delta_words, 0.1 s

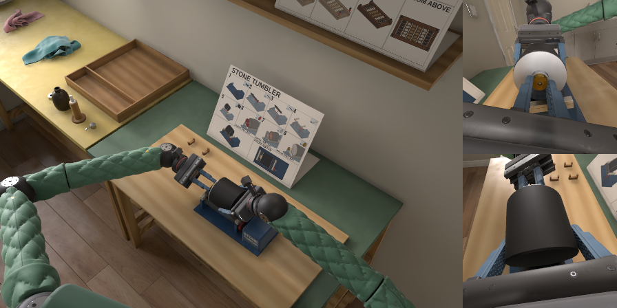R -1 1141 838, -55 60 59, 63 -17 76, 96. L -73 1141 899, 77 1 -64, -59 40 -70, 23. Base. Camera 1248, 0 74 67, 100 0 0

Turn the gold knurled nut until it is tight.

R right 0 tipaway 0 close 9 L right 0 tipaway 0 close 6
